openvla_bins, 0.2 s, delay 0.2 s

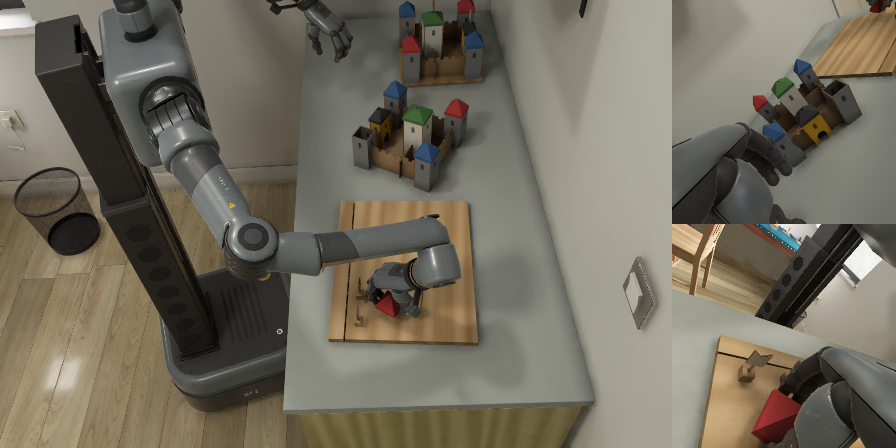R 117 172 1370, 8 63 77, -81 -41 42, 44, tips 17 16 123, 26 77 125, 6 76 125, -13 41 58. L -19 -469 1740, 9 63 77, -85 -35 38, 45, tips 17 -16 123, 26 -78 124, 6 -78 124, -15 -78 121. Base. Camera 1232, -8 -63 -77

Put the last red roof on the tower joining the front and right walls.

127 118 127 128 128 128 79 128 128 128 128 128 128 128 128 128 128 128 128 128 128 128 128 128 128 121 128 128 128 128 128 128 128 128 128 128 128 128 128 128 128
